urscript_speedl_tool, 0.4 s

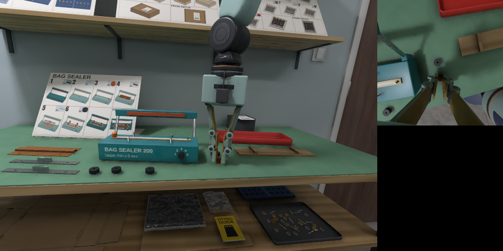R 105 212 515, 0 100 0, 95 0 -31, 14. Base. Camera 237, 1 23 97, 100 -4 0

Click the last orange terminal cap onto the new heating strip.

speedl(in_tool([0.000, 0.000, -0.037, 0.00, 0.00, 0.07]), a=5)
rq_move(243)
set_base([0.000, 0.000, 0.000])
